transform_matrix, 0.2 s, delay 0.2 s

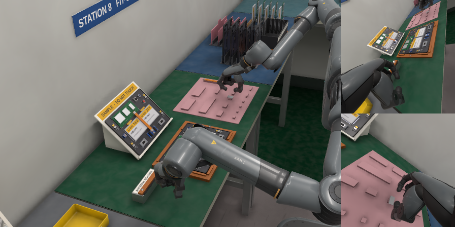R 484 -246 39, 1 0 -100, 97 -25 1, 14, tips 17 25 108, 26 67 109, 6 44 74, -13 40 67. L 501 428 76, 0 -1 -100, -70 71 0, 9, tips 17 -28 107, 26 -64 109, 6 -44 74, -13 -40 66. Base. Camera 184 1219 869, 31 -79 -53, -94 -34 -5
right matrix: 0.251 0.968 0.010 0.484 0.968 -0.250 -0.004 -0.246 -0.001 0.011 -1.000 0.039; gripper: 0.014; thumb: 0.017 0.025 0.108; index: 0.026 0.067 0.109; middle: 0.006 0.044 0.074; ring: -0.013 0.040 0.067
left matrix: -0.714 -0.700 -0.001 0.501 -0.700 0.714 -0.007 0.428 0.006 -0.005 -1.000 0.076; gripper: 0.009; thumb: 0.017 -0.028 0.107; index: 0.026 -0.064 0.109; middle: 0.006 -0.044 0.074; ring: -0.013 -0.040 0.066
base: 0.000 0.000 0.000

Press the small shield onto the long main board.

right matrix: 0.251 0.968 0.009 0.485 0.968 -0.251 -0.004 -0.246 -0.001 0.009 -1.000 0.017; thumb: 0.017 0.026 0.107; index: 0.026 0.067 0.108
left gripper: 0.010; middle: 0.006 -0.044 0.075
